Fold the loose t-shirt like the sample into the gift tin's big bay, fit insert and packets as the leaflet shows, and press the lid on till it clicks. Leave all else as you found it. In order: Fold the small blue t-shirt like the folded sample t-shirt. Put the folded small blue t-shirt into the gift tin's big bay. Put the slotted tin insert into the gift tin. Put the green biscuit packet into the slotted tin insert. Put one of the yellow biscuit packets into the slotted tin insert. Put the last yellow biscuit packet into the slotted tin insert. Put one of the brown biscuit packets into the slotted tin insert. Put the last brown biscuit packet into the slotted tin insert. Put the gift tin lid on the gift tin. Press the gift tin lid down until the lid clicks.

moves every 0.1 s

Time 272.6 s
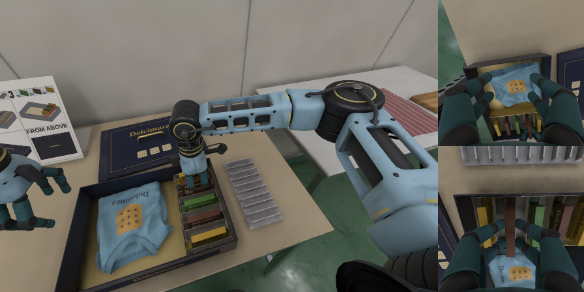C546 R484615326500600500528500404011t518486630i519512630m481513630r481486630e560550320 L412589294500600501487499599059t518538631i519462631m481462631r481538631e376546227 E483546

R501506500e499499500
R501506499e500502500
R501507499e500504500
R501507499e499505500 Le500502502
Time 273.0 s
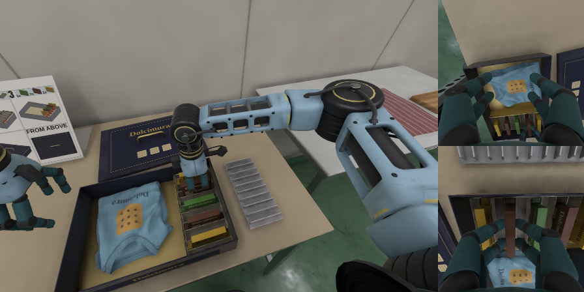C546 R484617326500600500528500404011t518486630i519512630m481513630r481486630e560550320 L412589294500600501487500599059t518538631i519462631m481462631r481538631e376546227 E483546

R501507500
R501506500
R501507499
R501507499
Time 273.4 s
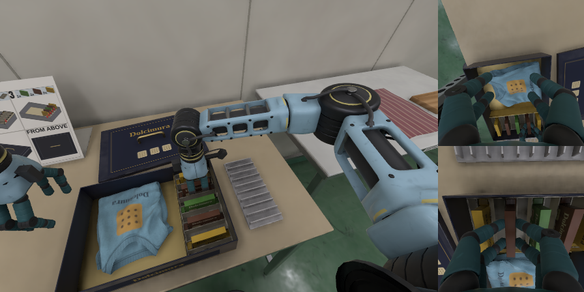C546 R484619326500600500528500404011t518486630i519512630m481513630r481486630e559552320 L412590294500600500487500599059t518538631i519462631m481462631r481538631e376546227 E483546

Rm500487495r500516493
hold
R501499499
hold
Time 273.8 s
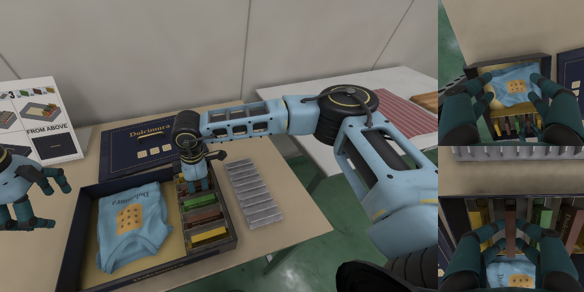C546 R484621326500600500528500404011t518486630i519513630m481513630r481486630e559552320 L412590294500600501487499599059t518538631i519462631m481462631r481538631e376546228 E483546

hold
hold
hold
hold
R501500500 E502501
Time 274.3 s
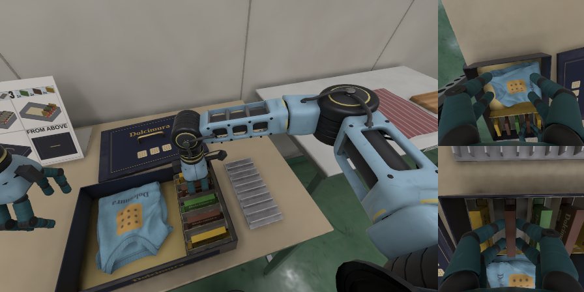C546 R484621326500600500528500404011t518486630i519513631m481513631r481486630e559552320 L412590294500600501487499599059t518538631i519462631m481462631r481538631e376546227 E483546

E519511
E546528
E574545
E585552
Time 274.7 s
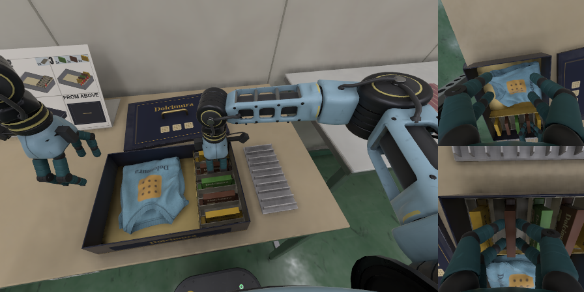C551 R498619329500600500514500401011t518486630i519513630m481513631r481486630e572550312 L422588307500600501501499600059t518538631i519462631m481462631r481538631e377545247 E491551

E574545
hold
hold
hold
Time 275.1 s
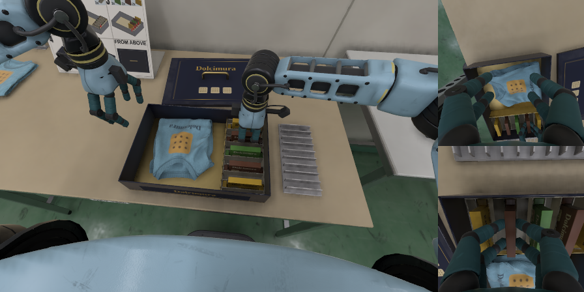C560 R523616329500600500489500401011t518486630i519513630m481513631r481486630e590548294 L444585327500600500526499597059t518538631i519462631m481462631r481538631e385542280 E505560

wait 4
Rt500505498i500492497m500491497r500509496
Rt500501500i500499500m500499500r500502500
Rt500498500i500502500m500502500r500498500
Rt500497500i500503500m500503500r500497500
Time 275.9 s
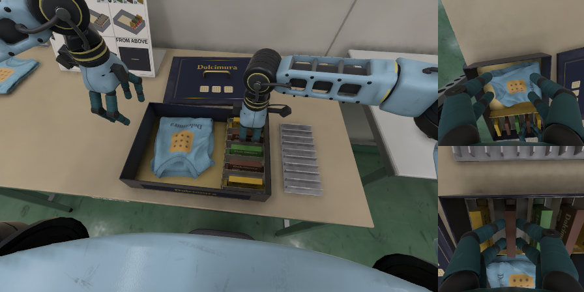C560 R523616329500600500488500401013t518485630i519514631m481515631r481485631e590548294 L444585328500600500527499596059t518538631i519462631m481462631r481538631e385542280 E506560

hold
hold
Ri500502500m500502500
Ri500503500m500502500r500499500
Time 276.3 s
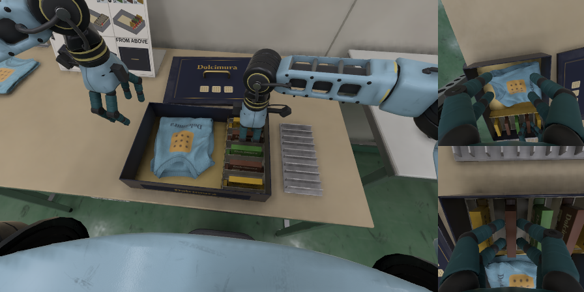C560 R523616329500600500488500401018t518483630i519516631m481517631r481483630e590548294 L444585327500600500527500596059t518538631i519462631m481462631r481538631e385542280 E506560

Rt500499501m500502500r500498501
hold
Rt500499501m500501500
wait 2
R501498499 L502499501
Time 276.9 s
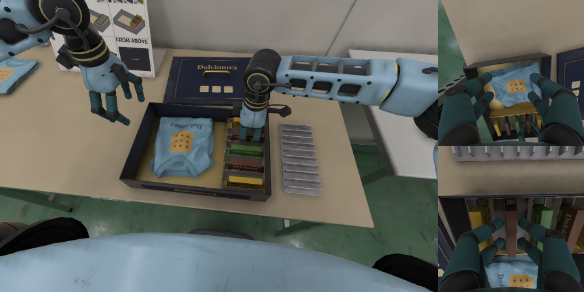C560 R523616329500600500488500401021t518481631i519519631m481519631r481481631e590548294 L444585327500600500527499596059t518538631i519462631m481462631r481538631e385542280 E506560

R501497499 L503499503501500500500i500501500m500501500r500499500
R501495499 L504499505502499500500
R500494499t500499500i500501500m500501500r500499500 L506500507t500499500i500502500m500502500r500498500
R500493499 L507500509503499500500i500501500m500501500r500499500
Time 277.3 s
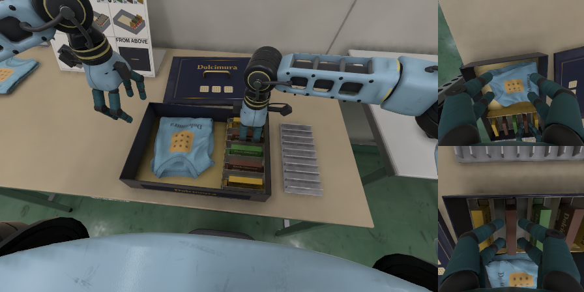C560 R523615329500600500488500401022t518481631i519519631m481519631r481481631e590547294 L445585329500600502526498597058t518538631i519463631m481463631r481537631e385542282 E506560

R500492499 L509500511503499500500m500501500
R501491499 L510499513503498500500t500495499i500507499m500507499r500493499
R501490498 L512499515503498500500t500499500i500501500m500501500r500499500
R501489499 L514499518505498499500t500495500i500508499m500508500r500492499
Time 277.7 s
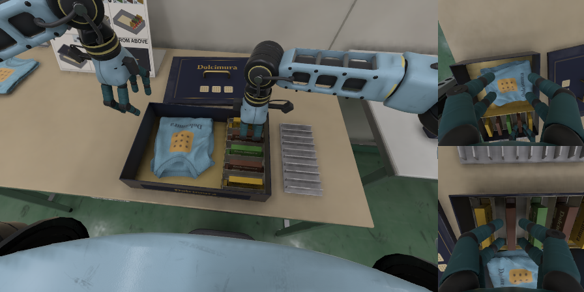C560 R523612328500600500488500401023t518480631i519520631m481520631r481481631e590546294 L449585335500600505524495597052t518535631i519466631m481467631r481534631e388541285 E506560

R501488499501499500500t500498500i500502500m500502500r500497500 L517500520506498499500t500500501i500499500m500499500r500501500
R503486498501499502500 L522501523508497499500m500499500
R506484497501499504500t500496500i500504500m500504500r500495500 L526501526509496499500t500500501i500498500m500498500r500501500
R512483495501499506500r500497500 L532502530510496498500t500499500
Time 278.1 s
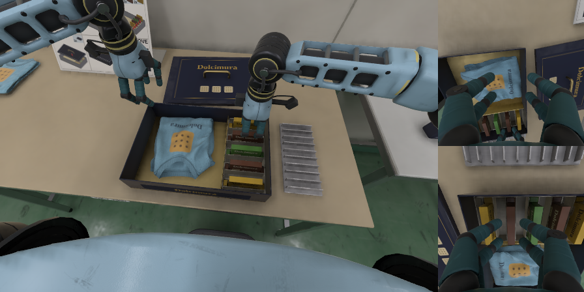C560 R524607328497600501489501401029t518478631i519522631m481522631r481477631e592544293 L456586343501599513520487597051t518534632i519467631m481467631r481533631e393541291 E506560

R518481494500499506500t500495500i500505500m500505500r500495500 L536503533510496498500i500501500m500501500
R523481492500499507500 L540505537511495498500t500495498i500508499m500507499r500493499
R526481492500499507500t500495500i500505500m500505500r500495500 L543507539511495498500t500498499i500502500m500502500r500498500
R528483491501499508500r500497500 L545508540511495498500t500495499i500507499m500507499r500493499e540498527
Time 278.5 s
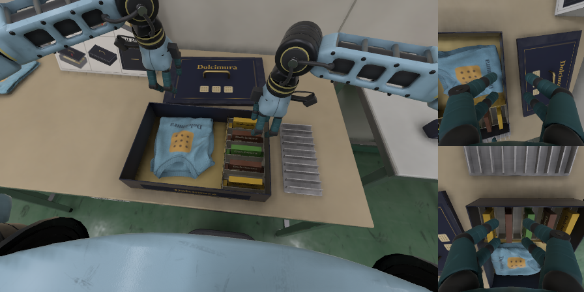C560 R531601326489599502490500400038t518473631i519527631m481527631r481473631e601543287 L469588356502597524515476596043t518530630i519470631m481470630r481530630e402541299 E506560

R527484491501500509500t500496500i500504500m500504500r500496500 L546509541511496498500t500501501i500500501m500500501r500500501
R526486490501500510500 L545509541512496498500t500497500i500505500m500505500r500495500
R526488489501500511500t500497500i500504500m500504500r500497500 L543510540512496498500t500500501i500500501m500500501r500500501
R525489489501500511500 L539510539512495498500i500499500m500499500r500501500
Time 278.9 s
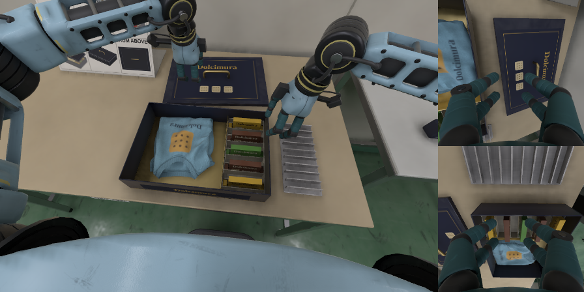C560 R539596323478597503490501400045t518469631i519530631m481530631r481470631e612544277 L483591370502594535510465593039t518529631i519473631m481473631r481527631e417541307 E506560

R525490489500500511500t500497500i500503500m500503500r500497500 L535511537512495498500i500499500m500500501r500500501
R525490489500500511500 L529512534511496498500t500499500m500499500r500501500
R525491489500500510500t500497500i500503500m500503500r500497500 L524513531511497498500i500502500m500501500r500499500
R524492489501500510500 L518514528509498499500i500501500
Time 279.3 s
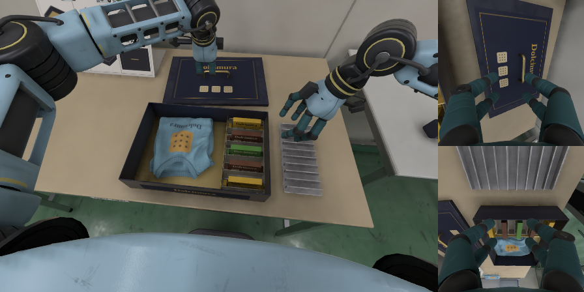C560 R548593320466594504490501400051t518466631i519533631m481533631r481467631e620545265 L493595382502589545505455589039t518528631i519473631m481472631r481528631e429544311 E506560

R523493488501500510500t500498500i500503500m500503500r500497500 L515516525508498499500t500499500i500501500m500502500r500498500
R522494488501500510500 L512518523507499500500t500499500m500501500r500499500
R522495489500499509500t500498500i500503500m500503500r500497500 L510520521507499499500i500501500m500501500r500498500
R521495490500499508500i500502500m500502500 L508520519506500500500t500499500r500499500
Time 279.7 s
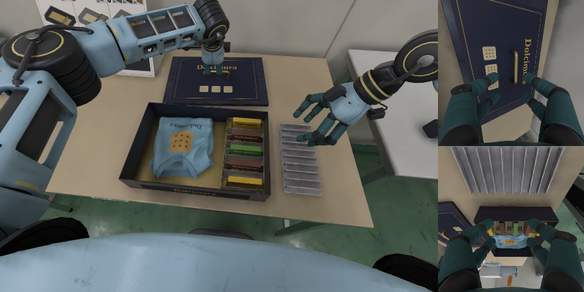C560 R554592316456590505490501400054t518465631i519535631m481535631r481465631e625547253 L497600389501586550503450586038t518527631i519473631m481473631r481527631e437547312 E506560

R519496490500500507500t500498500i500502500m500502500r500498500 L507520517506500499500t500499500m500502500r500498500
R517497490500500507500 L505520514505500500500m500501500r500501500
R515498491501500506500t500498500i500502500m500502500r500498500 L503518512505499500500r500501500
R513498492501500505500 L502516510m500499500r500501500
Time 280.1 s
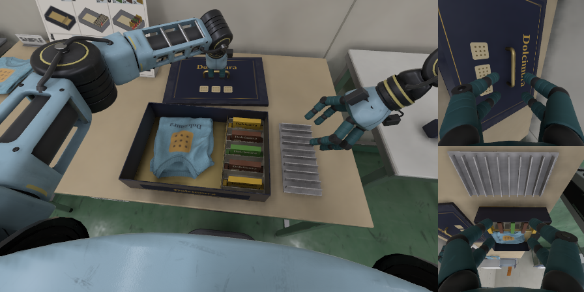C560 R560590313449586506490501400058t518463631i519537631m481537631r481463631e627547244 L500607395501584555503445584036t518526631i519474631m481474631r481526631e443551313 E506560

R511499494500500504500 L501513508503500499500
R507499495 L500509505502500499500
hold
L499501500501500500500
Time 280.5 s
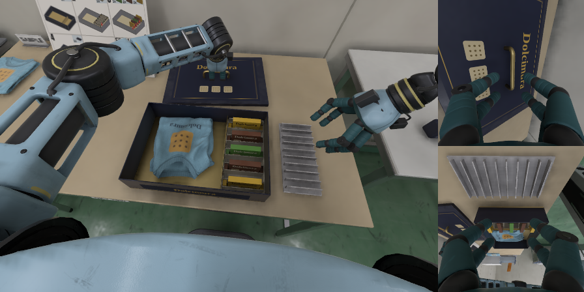C560 R563590312446584506490500400060t518462631i519538631m481538631r481462631e628548240 L500611397502582557502443582036t518526631i519474631m481474631r481526631e445554312 E506560

L499499499
hold
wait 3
R497499500 L498499499
hold
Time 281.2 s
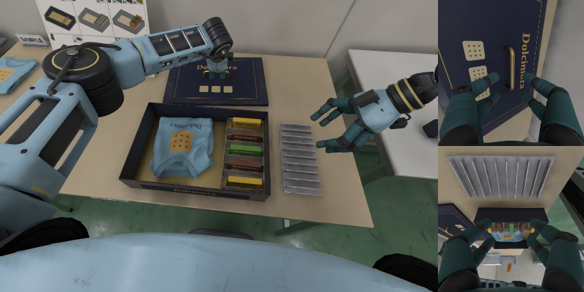C560 R563590312446584505490500400060t518462631i519538631m481538631r481462631e628548241 L500611397502582557503443582036t518526631i519474631m481474631r481526631e445554312 E506560

hold
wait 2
L498500499t500499500m500501500r500499500
L498502501
L498504502i500501500
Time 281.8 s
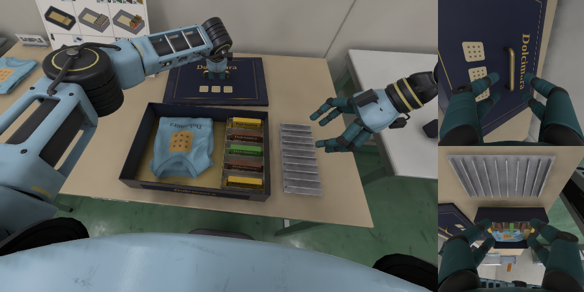C560 R563590312446584505490500400060t518462631i519538631m481538631r481462631e628548241 L500611398502582557503443582036t518526631i519474631m481474631r481526631e445554312 E506560

L499505503t500496499i500507499m500507499r500493499
L499505503t500499500i500501500m500501500r500499500
L499505503
L498505503501500500500t500500501i500499500m500499500r500501500
